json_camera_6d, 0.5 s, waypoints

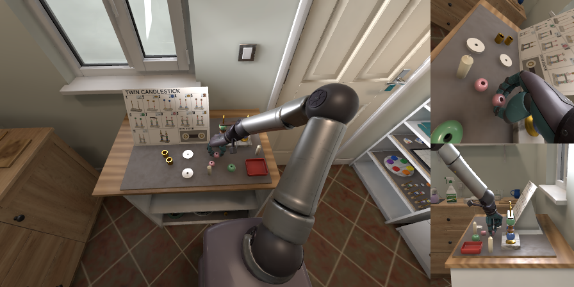R 7 54 866, 0 63 78, -98 -17 14, 23, tips 15 26 124, 24 65 126, 6 64 125, -10 42 56, -22 42 51. Base. Head -4 52. Camera 754, 0 -62 -78
{"arm": {"position": [0.007, 0.054, 0.866], "rotation": [-0.218, 0.762, -0.610, -0.976, -0.170, 0.137], "gripper": 0.023, "thumb": [0.015, 0.026, 0.124], "index": [0.024, 0.065, 0.126], "middle": [0.006, 0.064, 0.125], "ring": [-0.010, 0.042, 0.056], "little": [-0.022, 0.042, 0.051]}, "base": [0.000, 0.000, 0.000], "head": [-0.071, 0.901]}

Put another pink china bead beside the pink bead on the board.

{"arm": {"position": [0.007, 0.059, 0.873], "rotation": [-0.219, 0.763, -0.608, -0.976, -0.171, 0.137], "gripper": 0.008, "thumb": [0.017, 0.047, 0.117], "index": [0.022, 0.053, 0.122], "middle": [0.006, 0.055, 0.121], "ring": [-0.010, 0.043, 0.056], "little": [-0.021, 0.042, 0.051]}, "base": [0.000, 0.000, 0.000], "head": [-0.071, 0.900]}
